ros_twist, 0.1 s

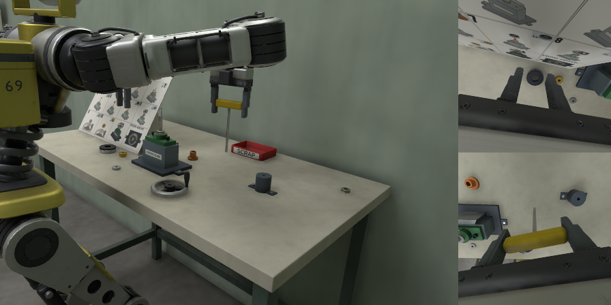R 443 -193 206, 0 0 -100, 26 -97 0, 83. L 390 260 159, 0 0 -100, 0 -100 0, 38. Base. Camera -297 -838 388, 72 62 -30, 66 -74 6

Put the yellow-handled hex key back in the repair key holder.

right_twist: {linear: {x: 0.039, y: -0.221, z: -0.044}, angular: {x: 0.03, y: -0.03, z: -0.45}}
right_gripper: {position: 0.073}
left_twist: {linear: {x: 0.000, y: 0.000, z: 0.000}, angular: {x: 0.00, y: 0.00, z: 0.00}}
left_gripper: {position: 0.038}
cmd_vel: {linear: {x: 0.000, y: 0.000}, angular: {z: 0.00}}
